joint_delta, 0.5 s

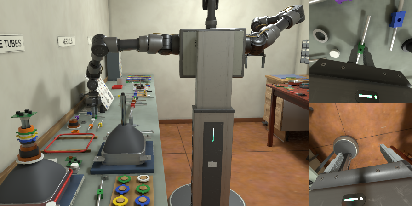R joints 136 52 -128 132 -74 20 156, 398 -358 313, 0 -1 -100, 11 -99 1, 110. L joints 69 101 -120 85 -40 8 -32, 151 735 24, 0 0 -100, 95 -31 0, 17. Torso joints 752. Base. Camera -1587 219 516, 97 6 -23, 6 -100 -2

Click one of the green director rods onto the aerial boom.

R500501500500500500499500 L494544595539410486486483 B500500500
